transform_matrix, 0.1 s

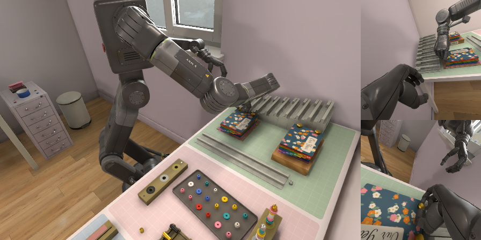R 453 -173 39, -1 5 -100, -24 97 5, 7, tips 17 32 106, 18 62 108, 6 45 63, -10 42 57, -22 41 51. L 433 56 112, -6 -37 -93, -80 58 -18, 31, tips 15 -24 124, 21 -70 125, 4 -69 125, -12 -70 122, -28 -72 109. Base. Camera -50 -902 644, 20 77 -60, 95 -30 -7
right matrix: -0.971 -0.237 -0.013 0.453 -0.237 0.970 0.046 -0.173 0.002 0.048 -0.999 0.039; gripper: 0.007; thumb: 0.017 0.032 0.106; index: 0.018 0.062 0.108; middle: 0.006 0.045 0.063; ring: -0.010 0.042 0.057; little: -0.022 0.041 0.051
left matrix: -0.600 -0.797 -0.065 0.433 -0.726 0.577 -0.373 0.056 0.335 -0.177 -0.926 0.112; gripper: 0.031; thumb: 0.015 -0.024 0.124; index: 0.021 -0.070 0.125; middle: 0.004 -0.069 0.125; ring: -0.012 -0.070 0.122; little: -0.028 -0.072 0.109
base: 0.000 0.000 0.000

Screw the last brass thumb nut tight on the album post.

right matrix: -0.963 0.270 0.011 0.453 0.271 0.961 0.050 -0.175 0.003 0.051 -0.999 0.038; gripper: 0.000; thumb: 0.018 0.035 0.104; index: 0.019 0.054 0.105; ring: -0.010 0.043 0.056; little: -0.022 0.042 0.051
left matrix: -0.600 -0.797 -0.064 0.432 -0.727 0.578 -0.371 0.056 0.333 -0.176 -0.926 0.112; middle: 0.004 -0.070 0.125
